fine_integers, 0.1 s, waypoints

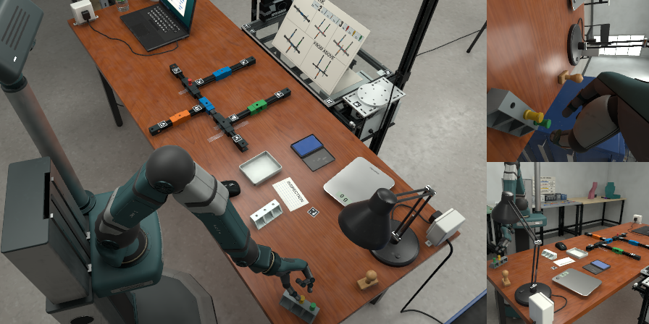R 516 -224 99, 22 -66 -72, 95 32 0, 14, tips 15 27 124, 15 67 126, 6 43 74. Base. Camera 237 -612 1277, 16 59 -79, 97 -25 0
51584,-22365,9919,14317,19959,-5746,1359,1523,2669,12440,1509,6707,12558,637,4347,7428,0,0,0

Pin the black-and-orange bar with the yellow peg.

51584,-22365,6419,14179,20023,-5776,1338,1467,2719,12442,1490,6721,12553,632,4358,7450,-23,0,2
